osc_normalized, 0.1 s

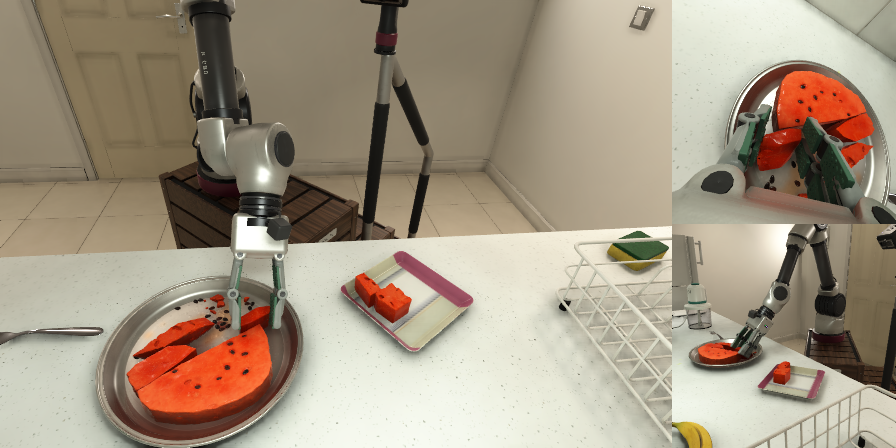R 599 382 957, 51 40 -76, 74 -65 16, 44. Camera 843 691 1412, -66 -46 -60, -61 79 5

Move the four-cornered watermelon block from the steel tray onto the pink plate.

[-0.001, 0.001, 0.028, 0.000, 0.000, 0.000, 0.33]
